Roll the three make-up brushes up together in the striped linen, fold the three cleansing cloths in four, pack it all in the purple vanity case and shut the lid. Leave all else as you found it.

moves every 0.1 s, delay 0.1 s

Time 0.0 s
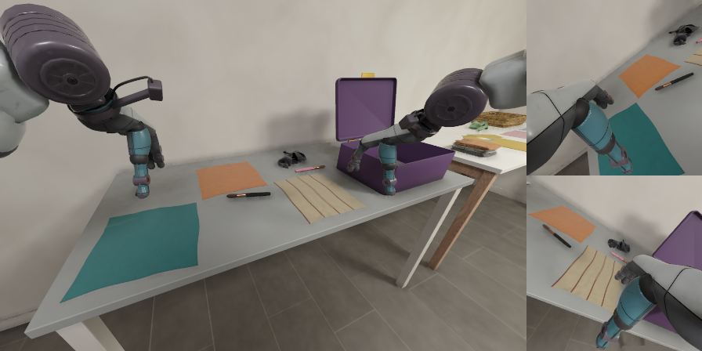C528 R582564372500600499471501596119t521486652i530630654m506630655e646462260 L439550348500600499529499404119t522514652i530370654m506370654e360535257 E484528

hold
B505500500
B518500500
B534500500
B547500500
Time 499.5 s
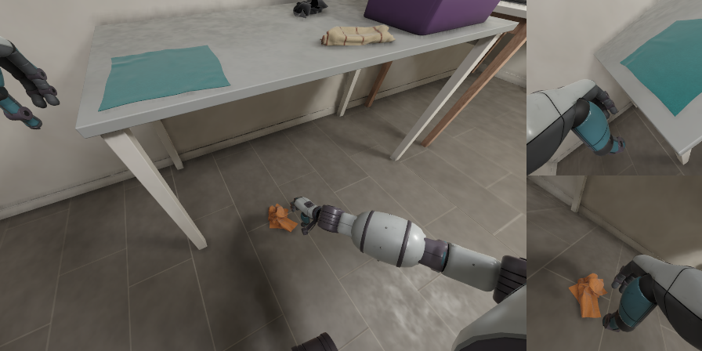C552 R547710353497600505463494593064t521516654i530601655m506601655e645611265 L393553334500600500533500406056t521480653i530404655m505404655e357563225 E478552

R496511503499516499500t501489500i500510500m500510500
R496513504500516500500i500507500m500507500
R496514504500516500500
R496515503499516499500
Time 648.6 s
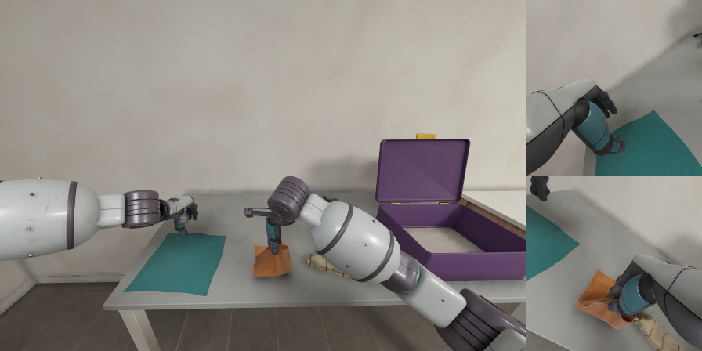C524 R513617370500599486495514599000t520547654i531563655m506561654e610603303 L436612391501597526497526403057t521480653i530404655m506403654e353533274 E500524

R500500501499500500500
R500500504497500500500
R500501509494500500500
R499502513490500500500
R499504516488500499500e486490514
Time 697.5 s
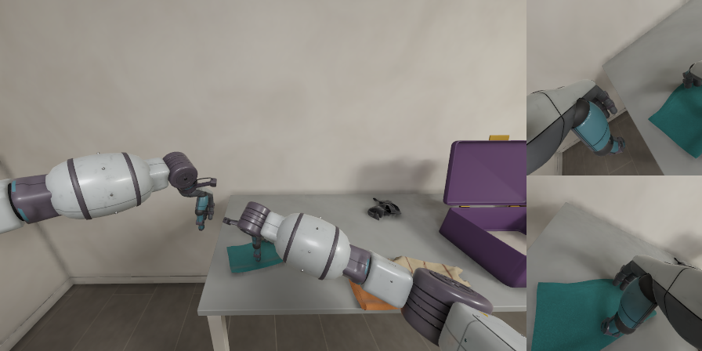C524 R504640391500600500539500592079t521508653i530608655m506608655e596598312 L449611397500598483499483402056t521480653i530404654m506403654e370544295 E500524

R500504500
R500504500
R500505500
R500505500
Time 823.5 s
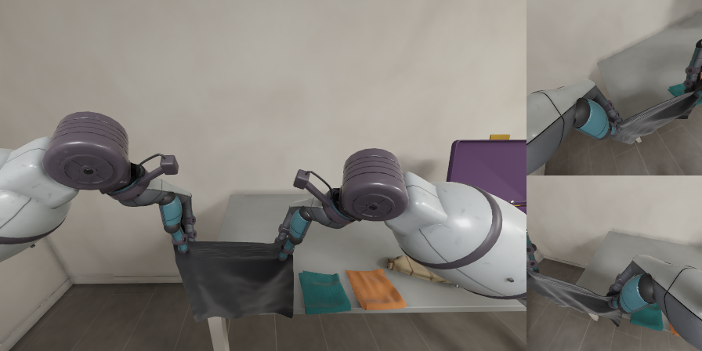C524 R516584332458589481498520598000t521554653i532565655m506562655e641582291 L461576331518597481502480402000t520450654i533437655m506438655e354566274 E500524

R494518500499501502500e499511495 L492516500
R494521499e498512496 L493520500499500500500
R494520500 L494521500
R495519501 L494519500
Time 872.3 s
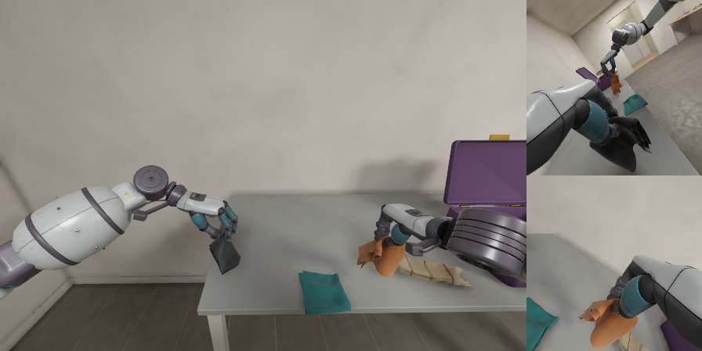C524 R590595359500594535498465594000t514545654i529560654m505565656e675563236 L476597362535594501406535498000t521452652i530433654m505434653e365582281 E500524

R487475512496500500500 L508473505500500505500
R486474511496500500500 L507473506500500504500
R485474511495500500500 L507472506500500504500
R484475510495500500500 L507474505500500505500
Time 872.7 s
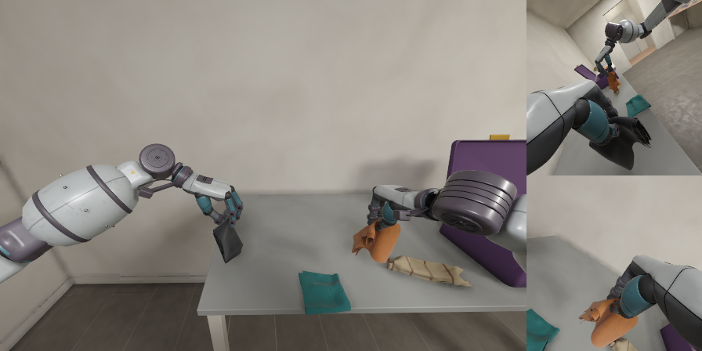C524 R585585364499596528498472596000t514545654i529560654m505565656e670570249 L479586364528596500404528498000t521452652i530433654m505434653e368575288 E500524

R485478509496500500500 L505476505500500504500
R487482506497500500500 L504480504500500503500
R490486504498500500500 L503484503500500503500
R493490503 L502490502
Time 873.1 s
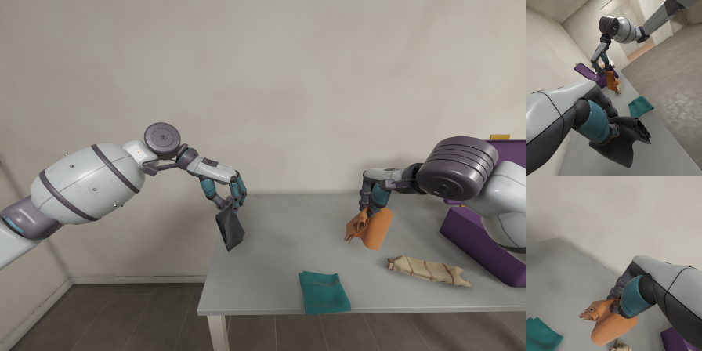C524 R579575367499597522498478597000t514545654i529560654m505565656e664573263 L481576366523597500403523498000t521452652i530433654m505434653e372569294 E500524

L501495501
hold
hold
hold
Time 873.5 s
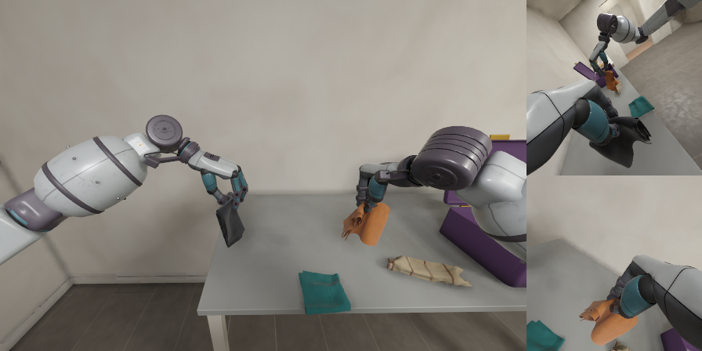C524 R577573368499598522498478598000t514545654i529560654m505565656e662573266 L482573367521598500402521498000t521452652i530433654m505434653e373567296 E500524

hold
hold
R501500500
hold
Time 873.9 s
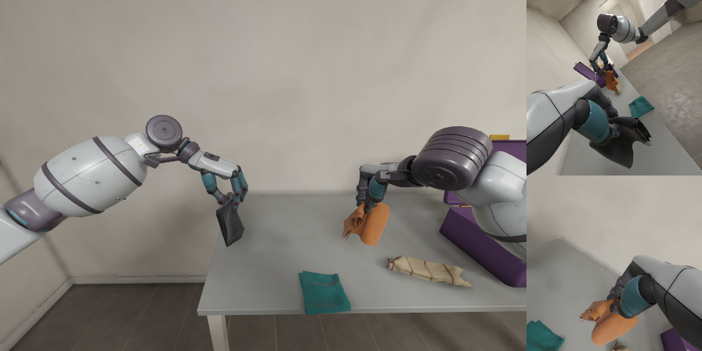C524 R577573368499598522498478598000t514545654i529560654m505565656e662573266 L482573367521598500402521498000t521452652i530433654m505434653e373567296 E500524

hold
hold
hold
hold
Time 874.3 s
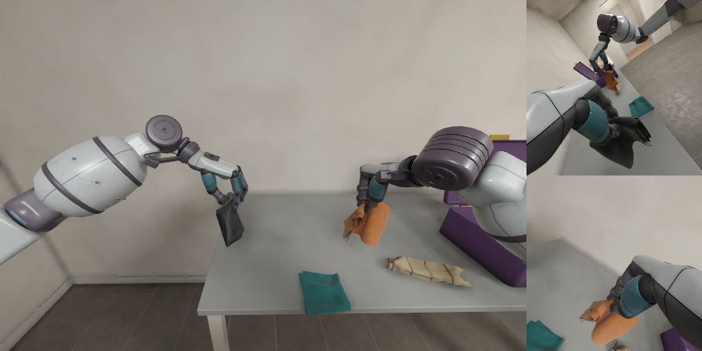C524 R577573368499598522498478598000t514545654i529560654m505565656e662573266 L482573367521598500402521498000t521452652i530433654m505434653e373567296 E500524

E499500
E484505
E456515
E425527
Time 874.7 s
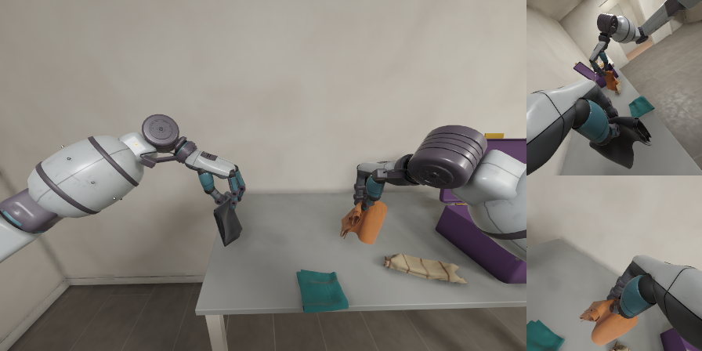C525 R573573370499598522495478597000t514545654i529560654m505565656e661573271 L478573366521598501402521496000t521452652i530433654m505434653e371567292 E498525

E406534
E407533
E431525
hold
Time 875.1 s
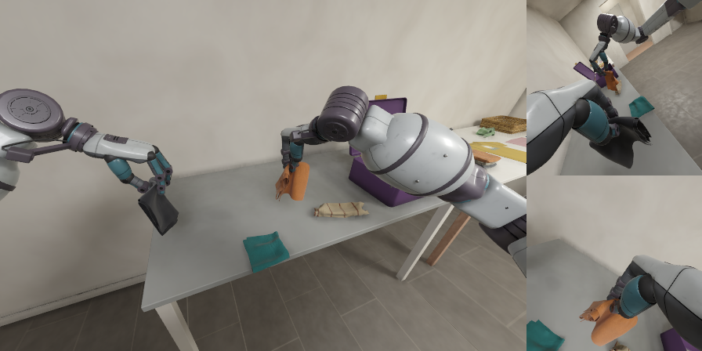C532 R517570385491598520460478589000t514545654i529560654m505565656e635570324 L430570348519598508410521461000t521452652i530433654m505434653e357564240 E477532

hold
hold
hold
hold
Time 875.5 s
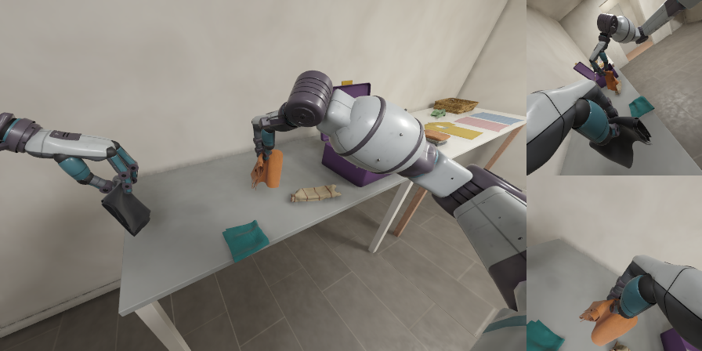C534 R503569386489598519452478585000t514545654i529560654m505565656e626569336 L419570340519598510414521453000t521452652i530433654m505434653e357563226 E472534

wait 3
B500498500
B500496500
R501501500 B500494500
B500493500
B500491500
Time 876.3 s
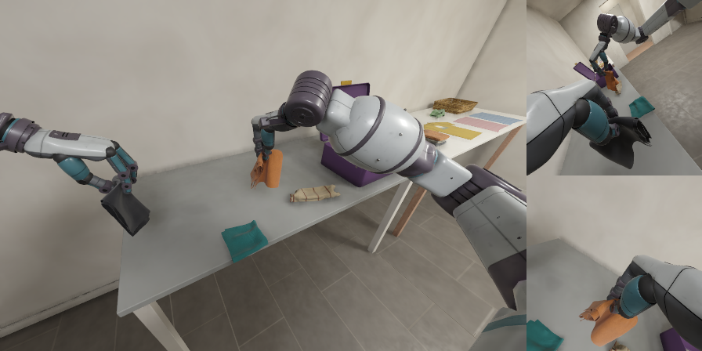C534 R503569386489598519452478585000t514545654i529560654m505565656e626569336 L419570340519598510414521453000t521452652i530433654m505434653e357563226 E472534

B500489500
B500487500
B500485500
B500483500
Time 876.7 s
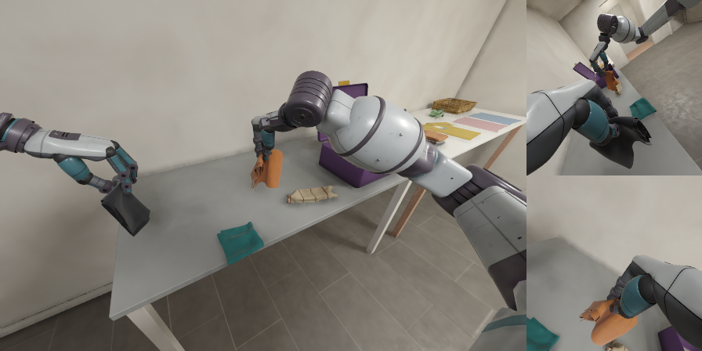C534 R503569386489598519452478585000t514545654i529560654m505565656e626569336 L419570340519598510414521453000t521452652i530433654m505434653e357563226 E472534

B500482500
B500481500
B500479500
B500477500
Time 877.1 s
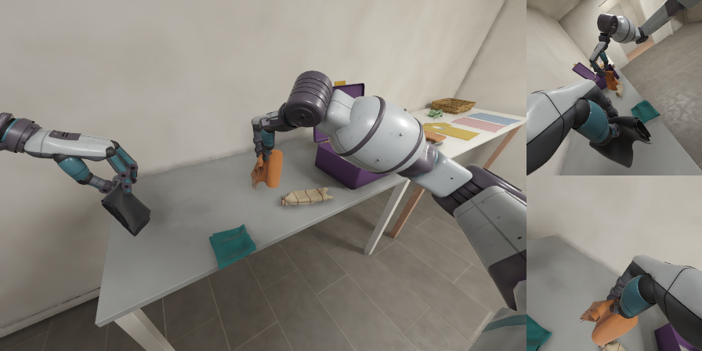C534 R503569386489598519452478585000t514545654i529560654m505565656e626569336 L419570340519598510414521453000t521452652i530433654m505434653e357563226 E472534

B500475500
R501500501 B500474500
B500472500
B500471500
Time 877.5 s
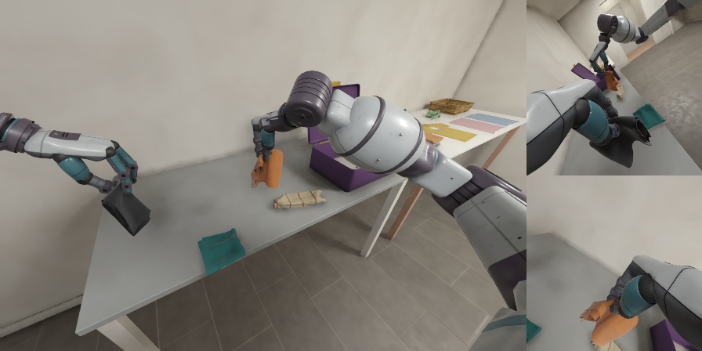C534 R503569386489598519452478585000t514545654i529560654m505565656e626569336 L419570340519598510414521453000t521452652i530433654m505434653e357563226 E472534

B500470500
B500469500
B500467500
B500466500
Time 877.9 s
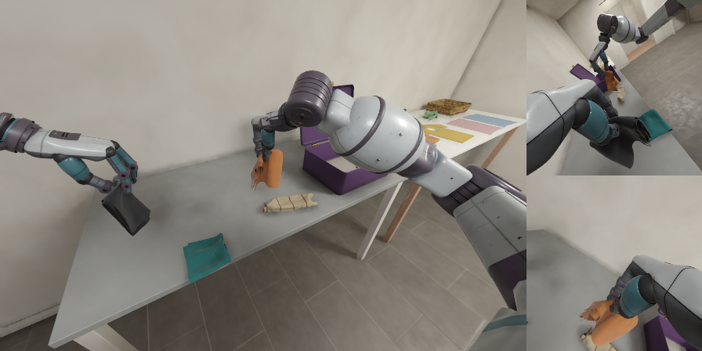C534 R503569386489598519452478585000t514545654i529560654m505565656e626569336 L419570340519598510414521453000t521452652i530433654m505434653e357563226 E472534

B500465500
B500464500
B500463500
B500462500
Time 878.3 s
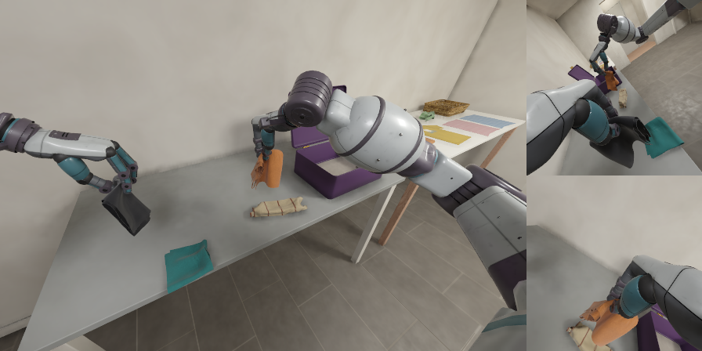C534 R503569386489598519452478585000t514545654i529560654m505565656e626569336 L419570340519598510414521453000t521452652i530433654m505434653e357563226 E472534

B500461500
B501461501
B501460501
B500460500
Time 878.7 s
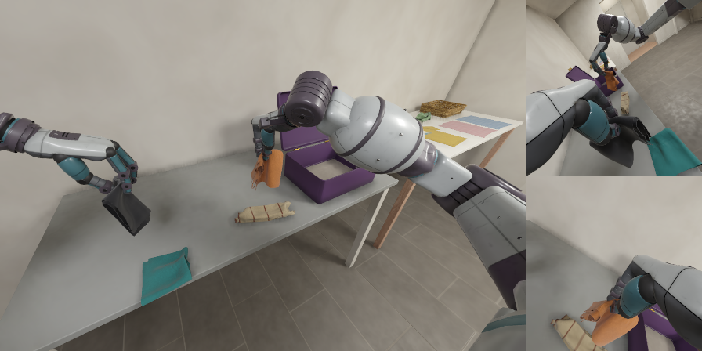C534 R503569386489598519452478585000t514545654i529560654m505565656e626569336 L419570340519598510414521453000t521452652i530433654m505434653e356563226 E472534

B500459500
B500459500
B500458500
B500458500
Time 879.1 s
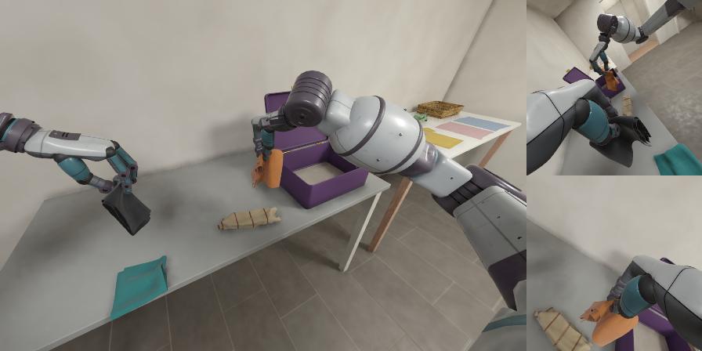C534 R503569386489598519452478585000t514545654i529560654m505565656e626569336 L419570340519598510414521453000t521452652i530433654m505434653e357563226 E472534

B500458500
B500458500
B500458500
B500458500
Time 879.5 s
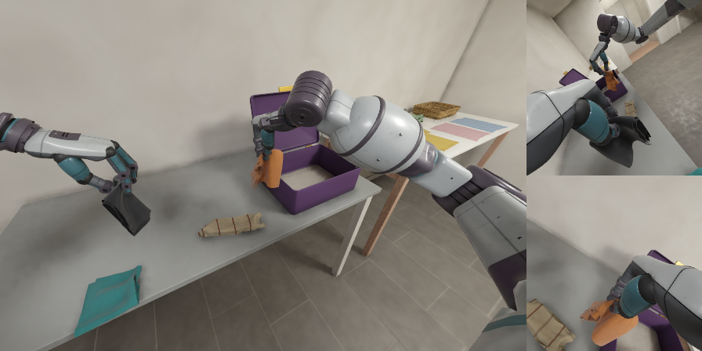C534 R503569386489598519452478585000t514545654i529560654m505565656e626569336 L419570340519598510414521453000t521452652i530433654m505434653e357563226 E472534

B500458500
B500458500
B500459500
B500459500
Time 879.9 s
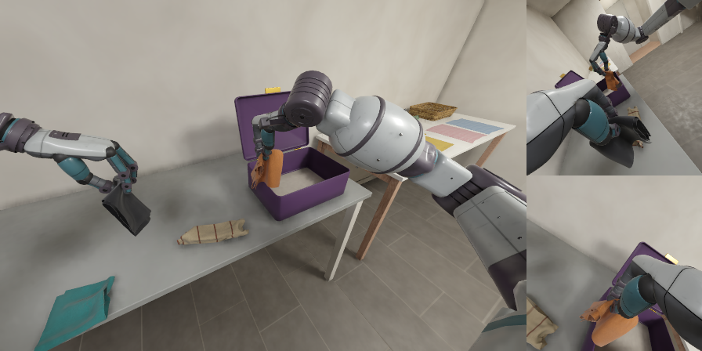C534 R503569386489598519452478585000t514545654i529560654m505565656e626569336 L419570340519598510414521453000t521452652i530433654m505434653e357563226 E472534

B500460500
B500460500
B500461500
B500462500
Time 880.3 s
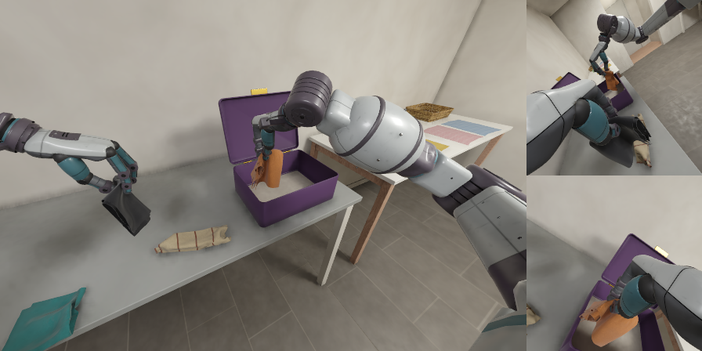C534 R503569386489598519452478585000t514545654i529560654m505565656e626569336 L419570340519598510414521453000t521452652i530433654m505434653e357563226 E472534

B500463500
B500463500
B500464500
B500465500
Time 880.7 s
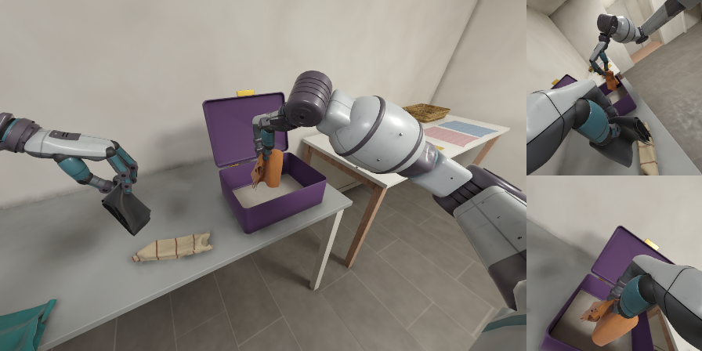C534 R503569386489598519452478585000t514545654i529560654m505565656e626569336 L419570340519598510414521453000t521452652i530433654m505434653e357563226 E472534

B500467500
B500468500
B500469500
B500470500
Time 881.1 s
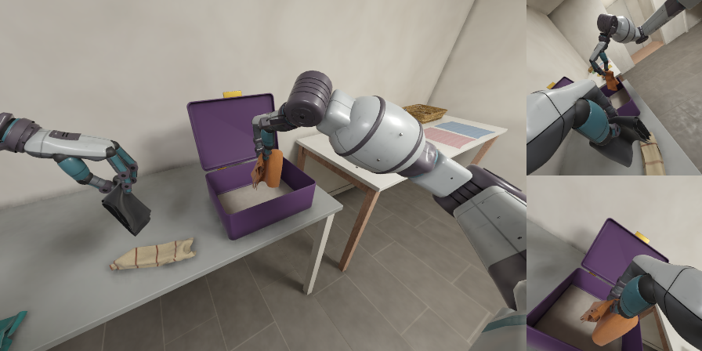C534 R503569386489598519452478585000t514545654i529560654m505565656e626569336 L419570340519598510414521453000t521452652i530433654m505434653e356563226 E472534

B500472500
B500473500
B500474500
B500476501
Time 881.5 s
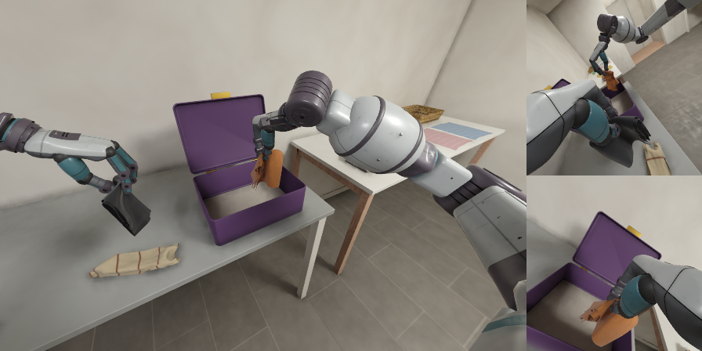C534 R503569386489598519452478585000t514545654i529560654m505565656e626569336 L419570340519598510414521453000t521452652i530433654m505434653e356563226 E472534

B500478500
B500479500
B500481500
B500482500
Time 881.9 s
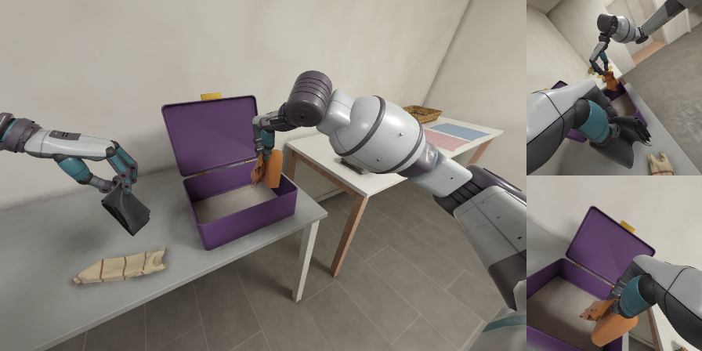C534 R503569386489598519452478585000t514545654i529560654m505565656e626569336 L419570340519598510414521453000t521452652i530433654m505434653e357563226 E472534

B500484500
B500486500
B500488500
B500490500
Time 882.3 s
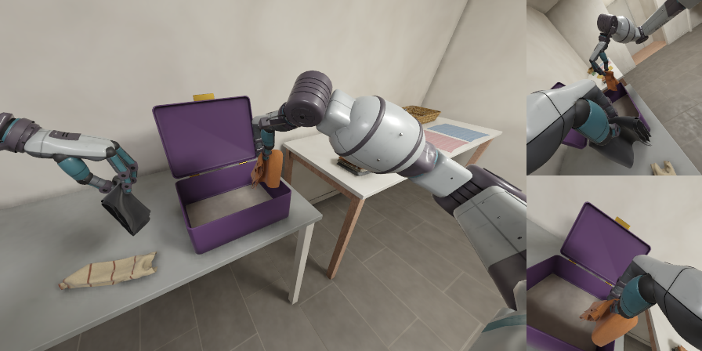C534 R503569386489598519452478585000t514545654i529560654m505565656e626569336 L419570340519598510414521453000t521452652i530433654m505434653e356563226 E472534

B500491500
B500493500
B500495500
B500497500
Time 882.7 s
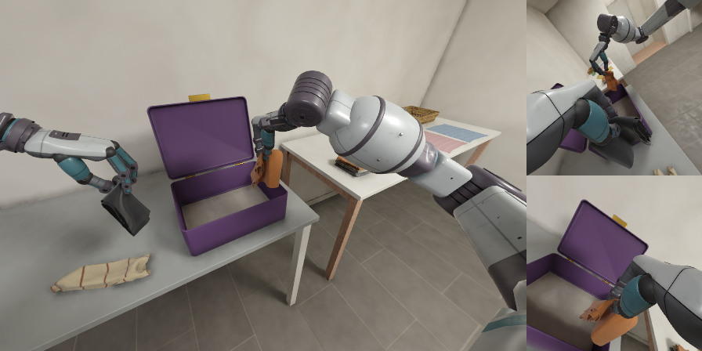C534 R503569386489598519452478585000t514545654i529560654m505565656e626569336 L419570340519598510414521453000t521452652i530433654m505434653e357563226 E472534

hold
hold
hold
hold
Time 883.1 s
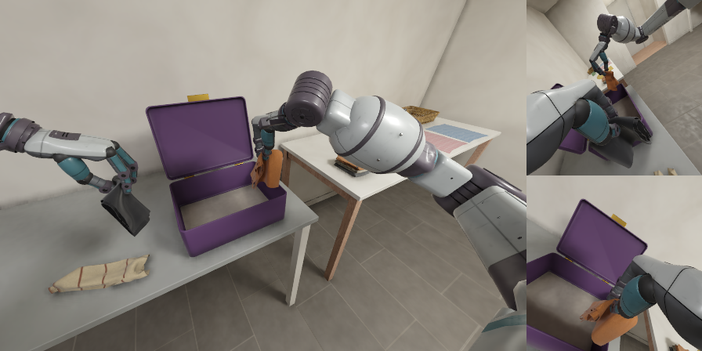C534 R503569386489598519452478585000t514545654i529560654m505565656e626569336 L419570340519598510414521453000t521452652i530433654m505434653e357563226 E472534

hold
hold
hold
E501499
